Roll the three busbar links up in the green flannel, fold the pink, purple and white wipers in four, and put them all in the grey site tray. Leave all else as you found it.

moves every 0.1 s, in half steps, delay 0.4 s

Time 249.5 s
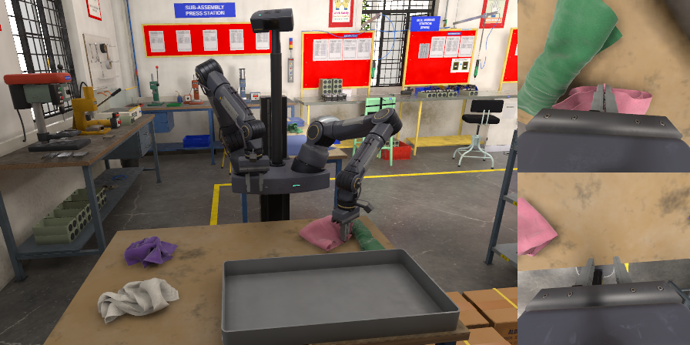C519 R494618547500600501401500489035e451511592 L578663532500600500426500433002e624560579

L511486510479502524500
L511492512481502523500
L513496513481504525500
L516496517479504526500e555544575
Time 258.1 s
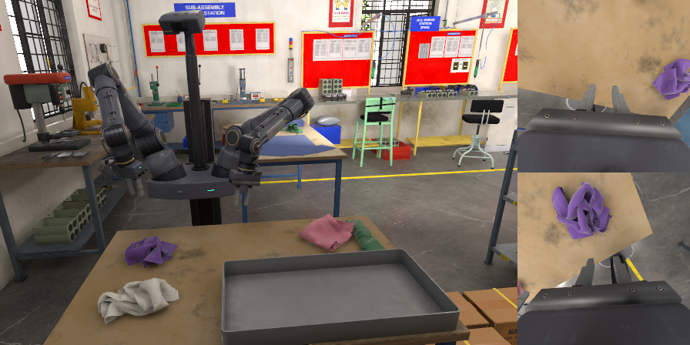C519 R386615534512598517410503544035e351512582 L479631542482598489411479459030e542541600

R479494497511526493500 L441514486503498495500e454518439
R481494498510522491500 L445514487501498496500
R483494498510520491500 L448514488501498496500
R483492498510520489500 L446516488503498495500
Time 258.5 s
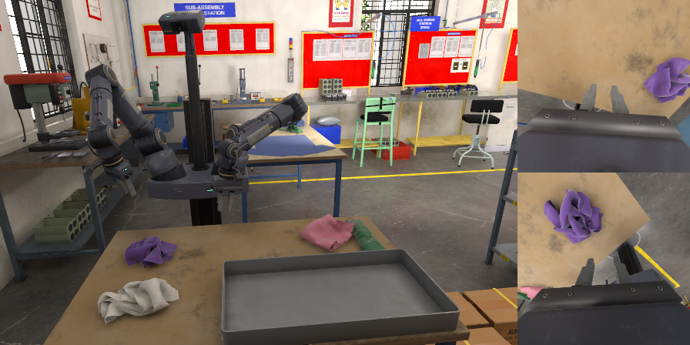C519 R380614533520595523423501563035e349513581 L463634538486599493411485457027e533545582

R485492497510522489500 L443518487503498495500
R485494497509522487500 L445520487503500495500e449526453
R485494496509522486500 L446522488501500496500e448528455
R485494496508520484500 L446524488501498496500e447526459
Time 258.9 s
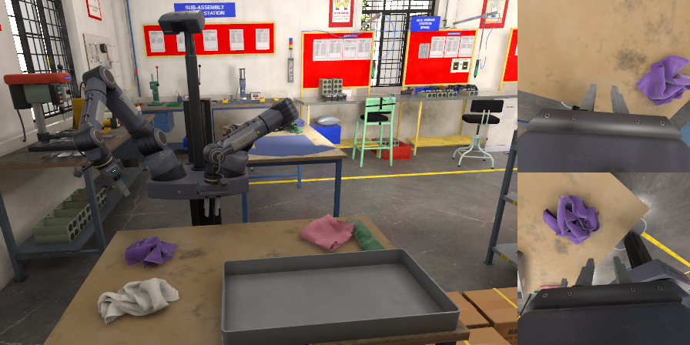C519 R377613532528592526432500574035e347515581 L453637535490599495411488456027e524548571

R485494497508520484500 L446522488501498496500e443524462
R487494497510520483500 L446524488503498495500
R487492497508520484500 L450524489
R489492498508520484500 L454524490501500498500
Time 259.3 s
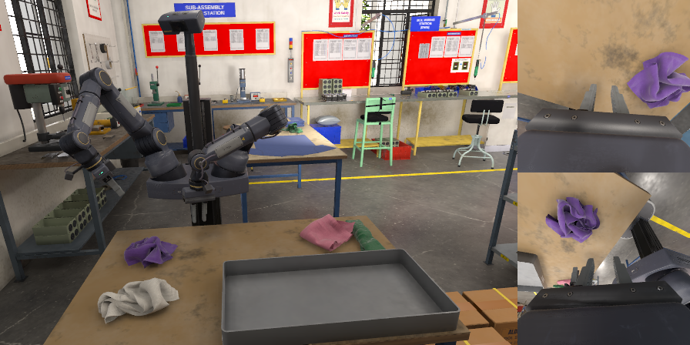C519 R373611531541587527445500583035e344516580 L442641532493600497411493455027e513552561

R489492498506520482500 L457522492501500496500
R489494498506518482500 L459522493501500496500
R489494498506518482500 L464522494
R492494500506516482500 L472520494501498498500e468526487
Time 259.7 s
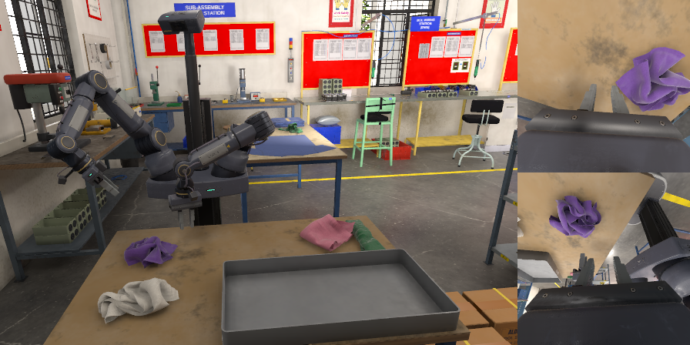C519 R370610530556579525459500591035e340518579 L429647529497600499412496453027e501557554

R494492501506516482500 L476518495
R494492499504516483500 L483516496
R494492501504514483500 L487516497
R496494501504514481500 L489516498
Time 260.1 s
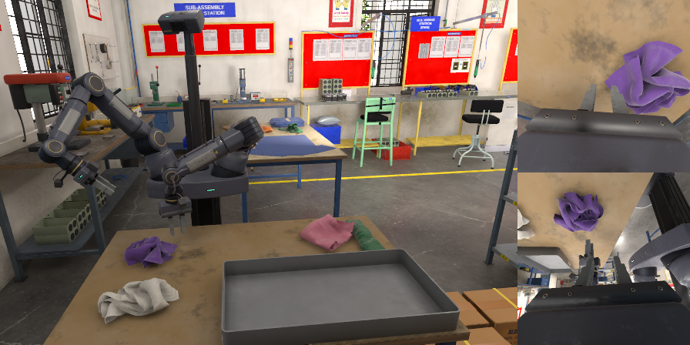C519 R367609529567571521470500595035e337520579 L422652527499600500412499453027e491561550

R496494501503516479500 L492516500
R497492503501518477500 L496514499
R497492503501518477500 L496514499
R497492503501516477500 L496514499
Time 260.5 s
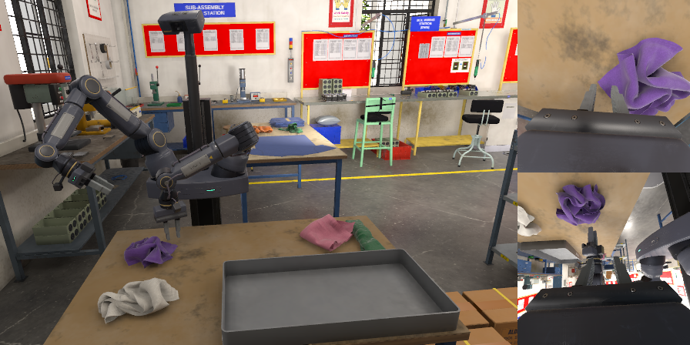C519 R366608529579560514482500598035e334523580 L417656526500600500412500453027e486565548

R496494501501516477500 L496514499
R496494501501516479500 L496512501
R499494502502514483500 L498510500
R501494504501508487500 L498506500
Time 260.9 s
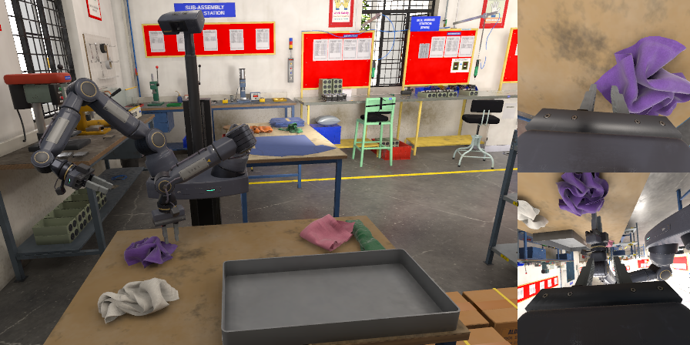C519 R365607528588548505493501600035e330525580 L416659525500600500412500453027e484567547

R500496502500506492500
L500500502
hold
hold
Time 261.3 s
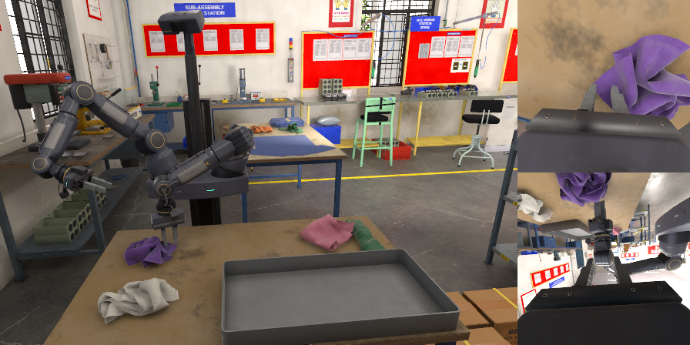C519 R364606528594534496504500600035e326528581 L415662525500600500412500453027e482569547

hold
hold
hold
R505498503 L502498501
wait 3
L502504501
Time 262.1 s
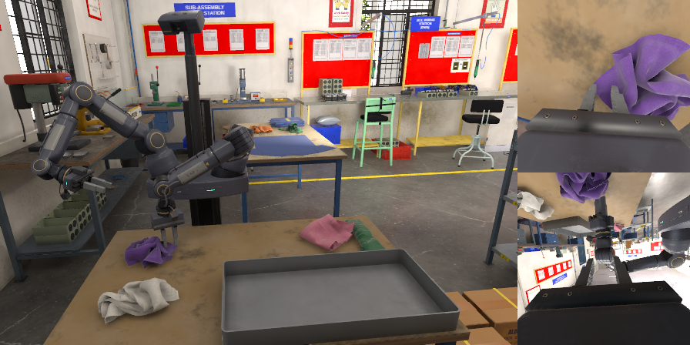C519 R363606528595531494507500600035e325528581 L415662525500600500412500453027e482569547

L503508503
L503514503
L502516501
L502516501e497518497
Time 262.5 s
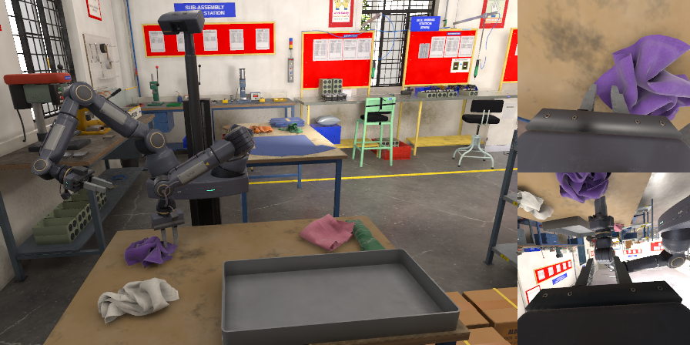C519 R364606528595531494507500600035e325528581 L415662525500600500412500453027e482569547

L502512501e501516498
hold
hold
hold
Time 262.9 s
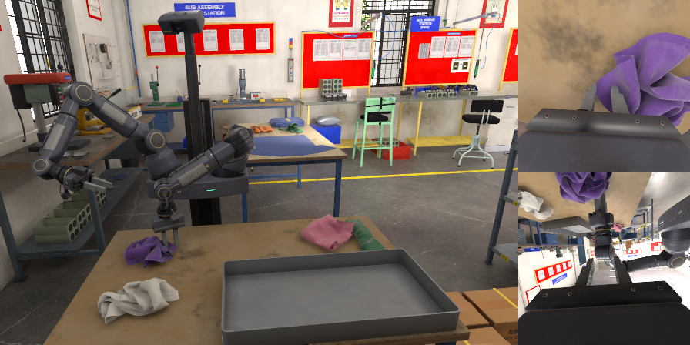C519 R364606528595531494507500600035e325528581 L415666525500600500412500453027e482571547

hold
L502502501
hold
L502504501
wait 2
L502504501500500500492
hold
L502502501
hold
L503504503500500500493
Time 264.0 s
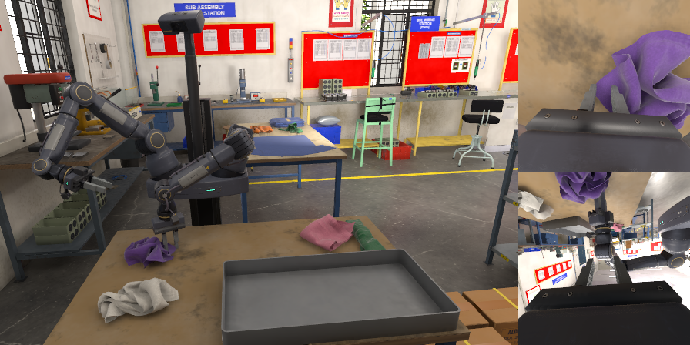C519 R364606528595531494507500600035e325528581 L415667525500600500412500453027e482572546

hold
hold
hold
L503502503500500500495
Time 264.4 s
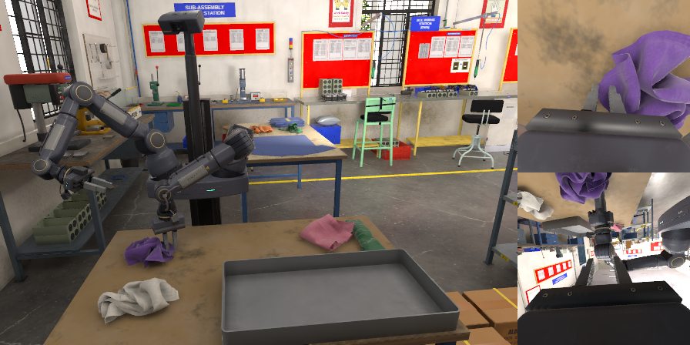C519 R364606528595531494507500600035e325528581 L415667525500600500412500453013e482572546

hold
L502504501500500500503
hold
L503504503500500500495
hold
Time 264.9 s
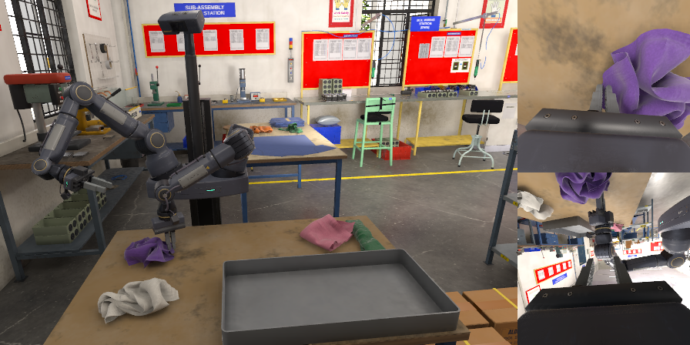C519 R364606528595531494507500600035e325528581 L415667525500600500412500452005e482572546

hold
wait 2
L502502501
hold
L503504503
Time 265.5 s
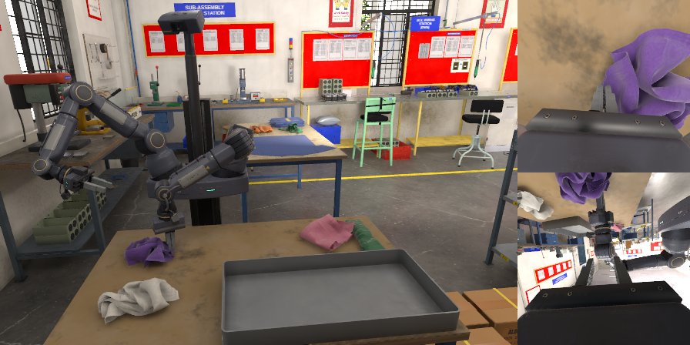C519 R364606528595531494507500600035e325528581 L415667525500600500412500452002e482572546

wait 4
L502494501500502498500
L500484502
L498466500500502500500
L498452500500504500500
L498444499500504500500
L498442499500506500500e508474506
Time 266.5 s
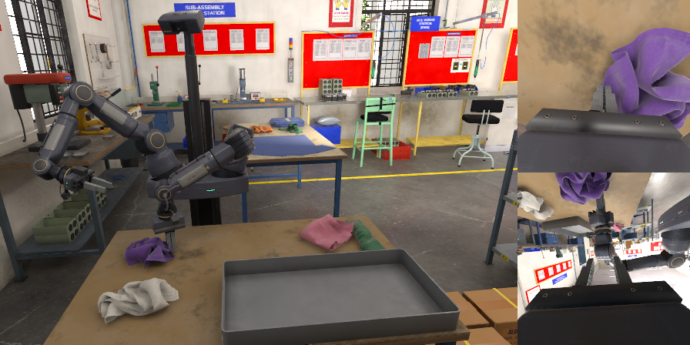C519 R364606528595531494507500600035e325528581 L415666525500600500412500453002e482572546

L500442500500508500500e510478506
L502444501500510500500
L502444501500514500500
L500442502500518500500
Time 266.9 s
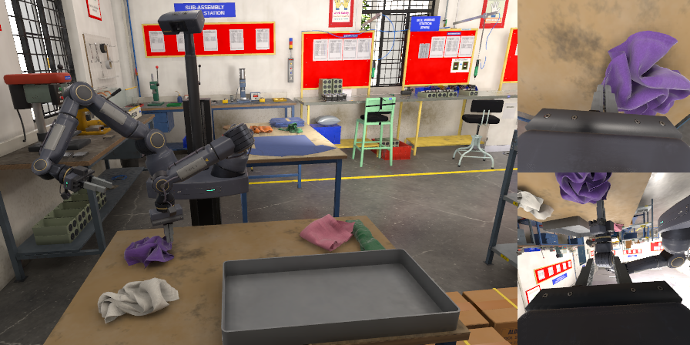C519 R364606528595531494507500600035e325528581 L414657524501600500411501455002e482567547

L502440501500522500500
L502440501500526500500
L502436501500532500500e508480508
L502436501500534500500e508484506
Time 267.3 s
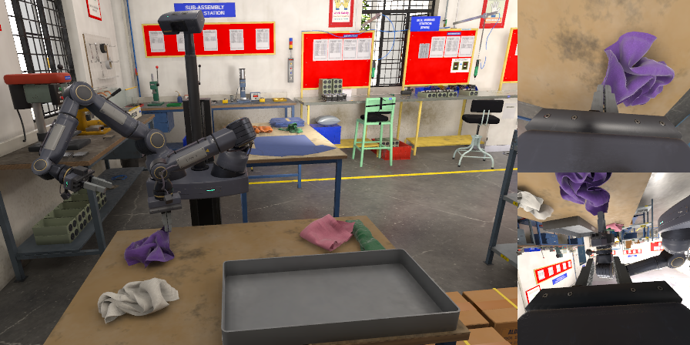C519 R364606528595531494507500600035e325528581 L414645524501600500407501463002e484561549

L502436501500534500500e506482507
L502434500500536500500e504480509
L500432502500538500500
L500432502500540500500
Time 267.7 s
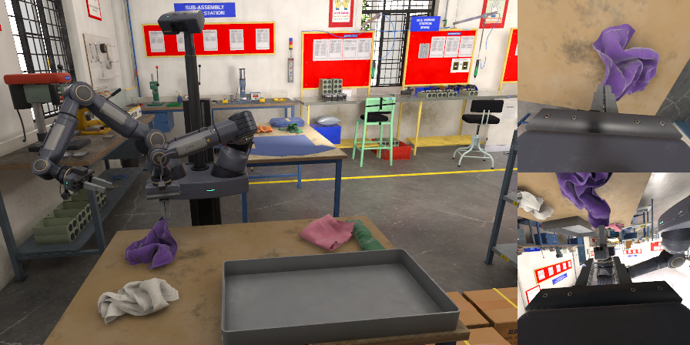C519 R364606528595531494507500600035e325528581 L415632524501600500402501482002e485555551

L500434502500540500500
L502436501500540500500
L503436503500538500500e499486506
L503436503500536500500e497488505
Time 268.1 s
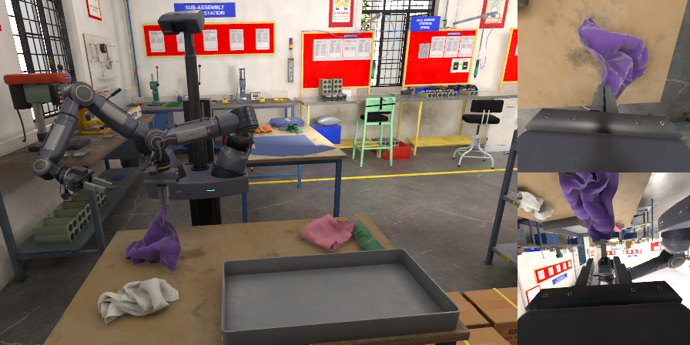C519 R364606528595531494507500600035e325528581 L415619524500600500400500508002e487551553

L505438503500534500500e495488505
L504440501500532500500
L505436503502532500500
L505434505501534498500
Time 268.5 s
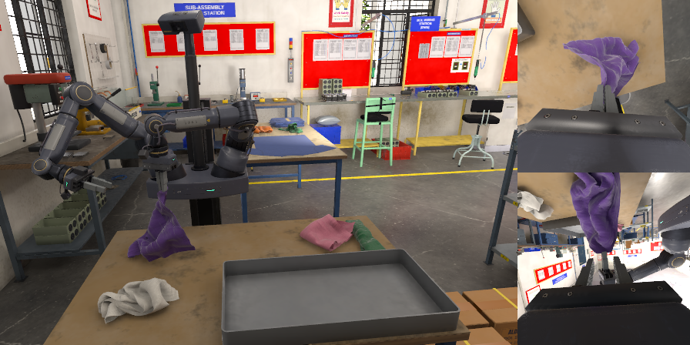C519 R364606528595531494507500600035e325528581 L415606524500600500406500535002e487547555

L508432506501536498500
L512430505500536498500
L514428505501536498500e485462522
L514426507501538498500e481450531
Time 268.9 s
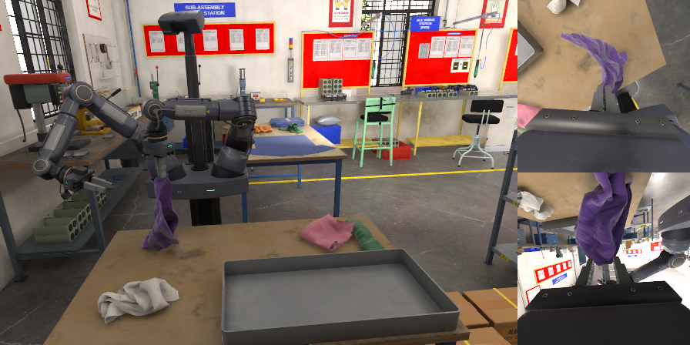C519 R364606528595531494507500600035e325528581 L415593524500600501417500556002e486543557

L514424509501540496500e478448536
L514428509501538496500e477454534
L516430506501536498500e475458533
L516432506501536498500e475464531
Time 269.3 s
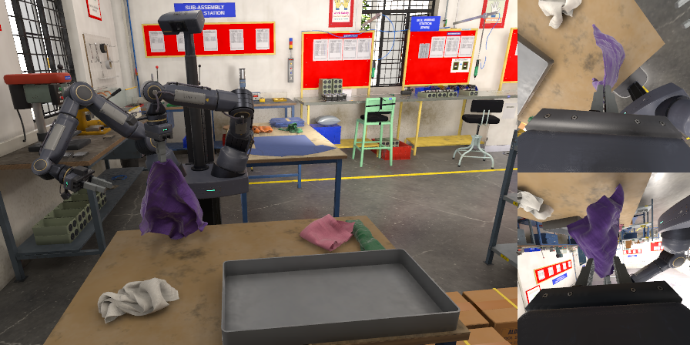C519 R364606528595531494507500600035e325528581 L417579524502600501434501575002e484537560

L516436508501534496500e476472527
L516440508501532496500e475478523
L516444508501530498500e474478519
L514452507501526498500e470474530
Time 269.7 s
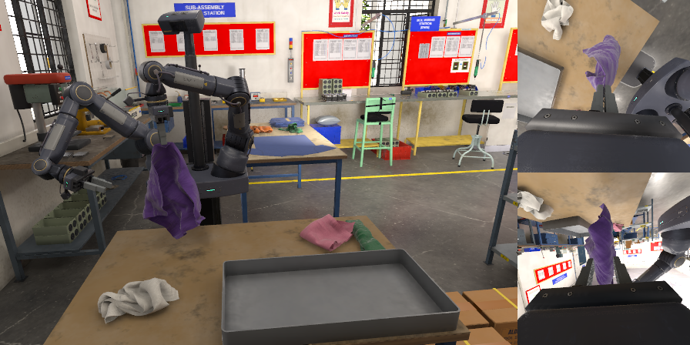C519 R364606528595531494507500600035e325528581 L420564526505600501457501590002e479527567

L512460505501520498500e466468537
L510466506501516498500e462470540
L508474506500512498500e471478532
L507484504500508498500e479488522
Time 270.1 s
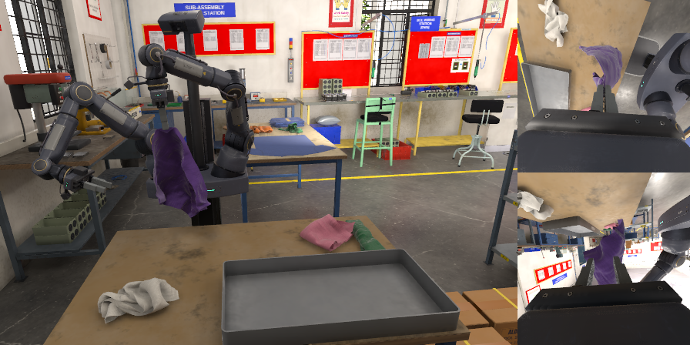C519 R364606528595531494507500600035e325528581 L423552527507600501478500598002e475522573

Le488494509
L505498503500502500500
hold
hold
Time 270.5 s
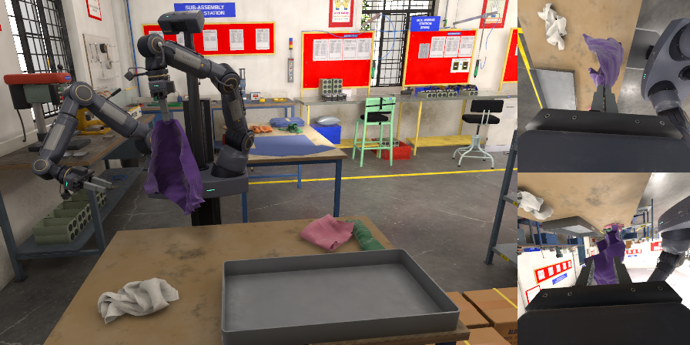C519 R364606528595531494507500600035e325528581 L424546527509600501488500599002e468516581

L500498502
hold
hold
hold
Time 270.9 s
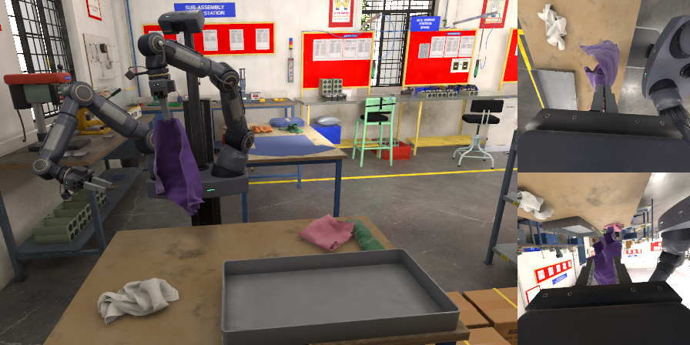C519 R364606528595531494507500600035e325528581 L424545527509600501490500599002e467515582

hold
hold
hold
hold
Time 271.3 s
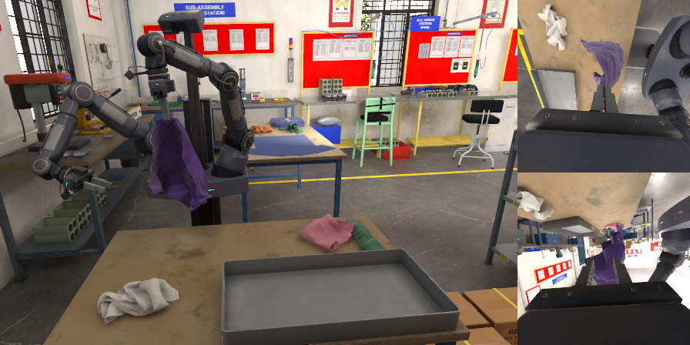C519 R364606528595531494507500600035e325528581 L424545527509600501489500599002e467515582

hold
hold
hold
hold
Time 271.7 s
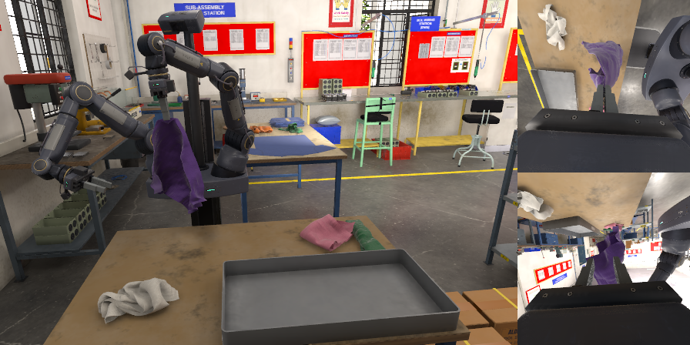C519 R364606528595531494507500600035e325528581 L424545527509600501489500599002e467515582

hold
hold
hold
hold
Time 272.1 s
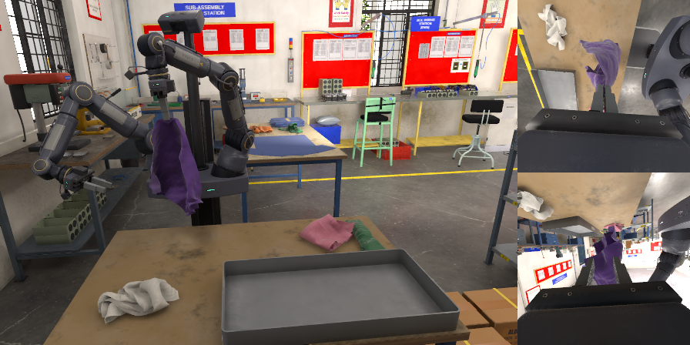C519 R364606528595531494507500600035e325528581 L424545527509600501489500599002e467515582

hold
hold
hold
hold
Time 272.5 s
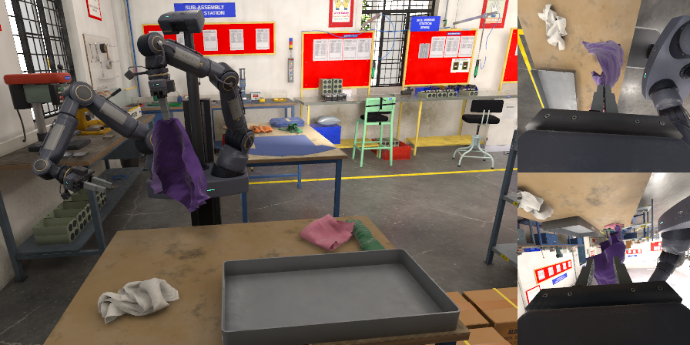C519 R364606528595531494507500600035e325528581 L424545527509600501489500599002e467515582

hold
hold
hold
hold
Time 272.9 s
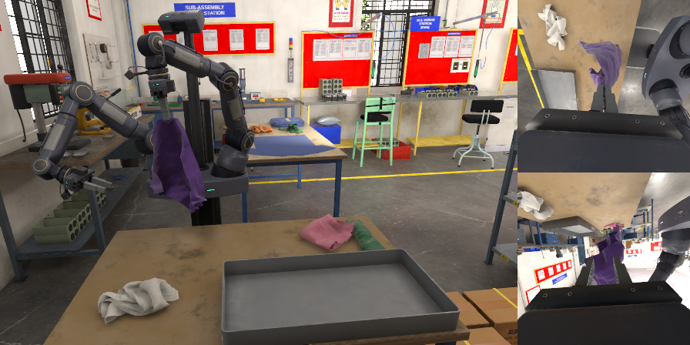C519 R364606528595531494507500600035e325528581 L424545527509600501489500599002e467515582

hold
hold
hold
hold
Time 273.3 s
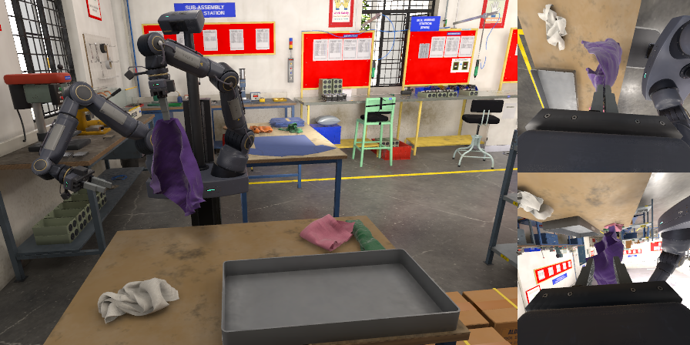C519 R364606528595531494507500600035e325528581 L424545527509600501489500599002e467515582

hold
hold
hold
hold
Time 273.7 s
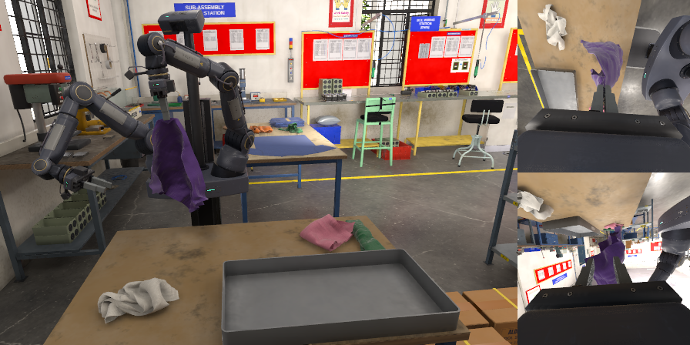C519 R364606528595531494507500600035e325528581 L424545527509600501489500599002e467515582

hold
hold
hold
hold
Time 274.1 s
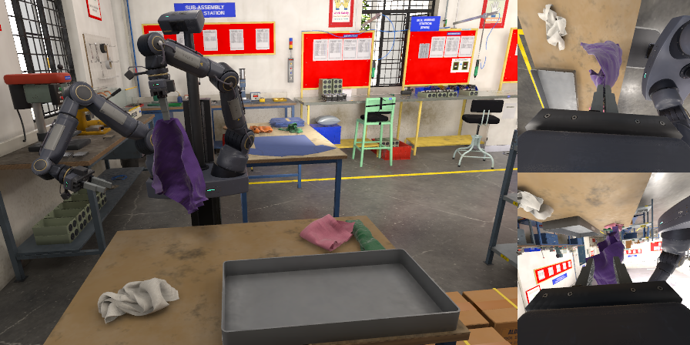C519 R364606528595531494507500600035e325528581 L424545527509600501489500599002e467515582

hold
hold
hold
hold
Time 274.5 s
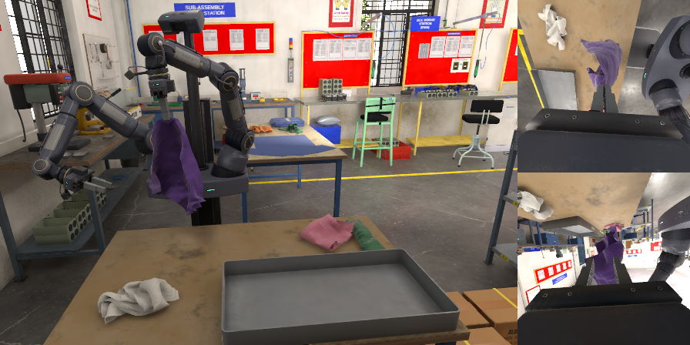C519 R364606528595531494507500600035e325528581 L424545527509600501489500599002e467515582

hold
hold
hold
hold
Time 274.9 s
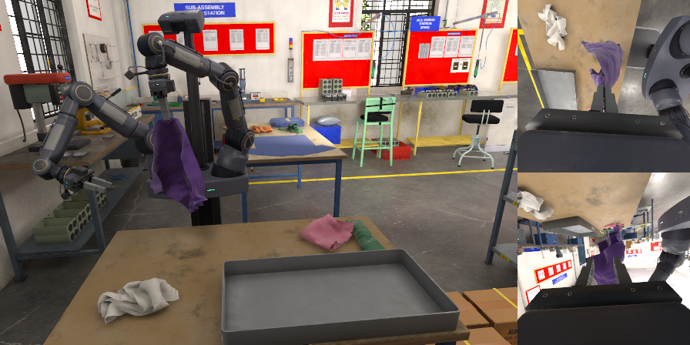C519 R364606528595531494507500600035e325528581 L424545527509600501489500599002e467515582

hold
hold
hold
hold
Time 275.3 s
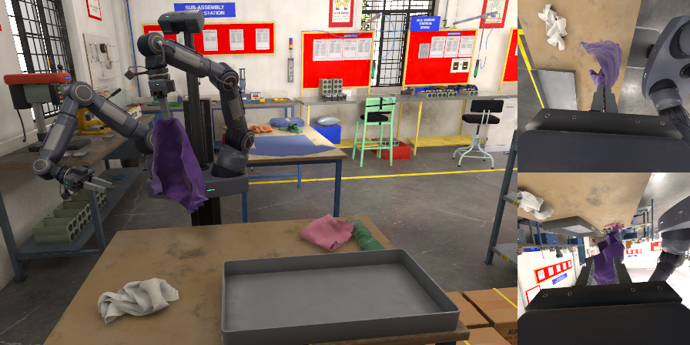C519 R364606528595531494507500600035e325528581 L424545527509600501489500599002e467515582

hold
hold
hold
hold
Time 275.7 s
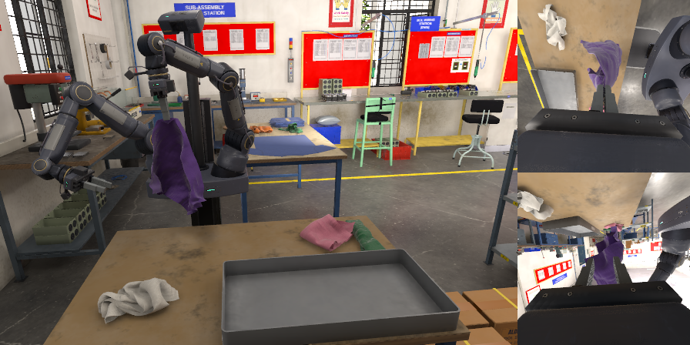C519 R364606528595531494507500600035e325528581 L424545527509600501489500599002e467515582

hold
hold
hold
hold
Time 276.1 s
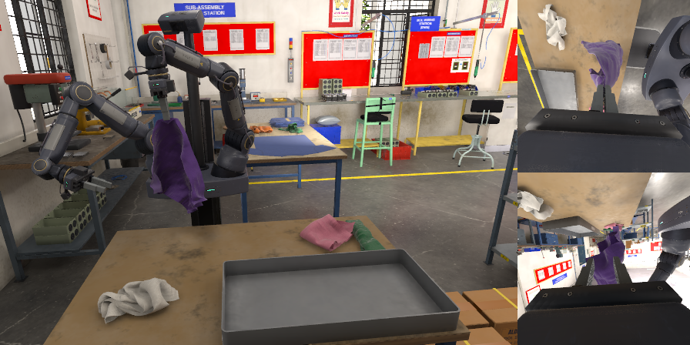C519 R364606528595531494507500600035e325528581 L424545527509600501489500599002e467515582

hold
hold
hold
hold
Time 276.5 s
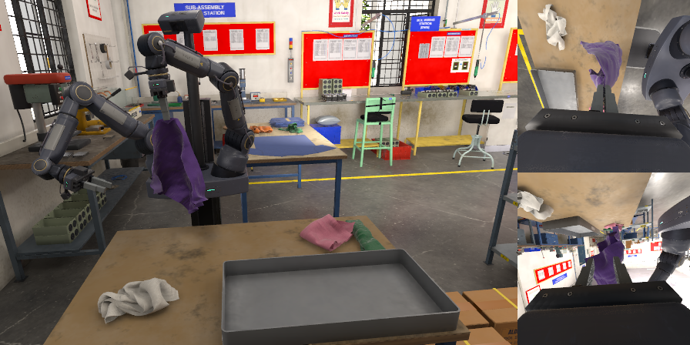C519 R364606528595531494507500600035e325528581 L424545527509600501489500599002e467515582

hold
hold
hold
hold
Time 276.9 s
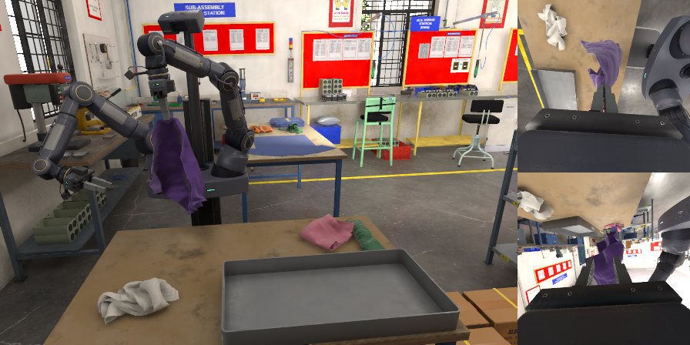C519 R364606528595531494507500600035e325528581 L424545527509600501489500599002e467515582

hold
hold
L503500503500504500500
L503500503500506500500
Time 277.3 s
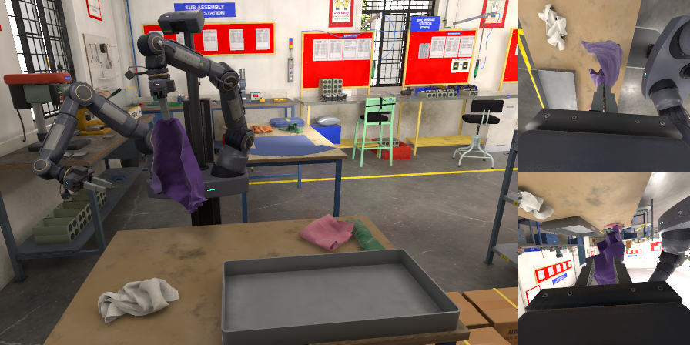C519 R364606528595531494507500600035e325528581 L424545527509600501489500599002e467515582

R506498501500498498500 L502498501500510500500
R508496500 L502498500500514502500
R508496500500498498500 L502498500502520501500
R510496500500498498500 L502498500502524501500
R512496499499496496500 L502498500502528500500
R512496497499496496500 L502500500500530500500
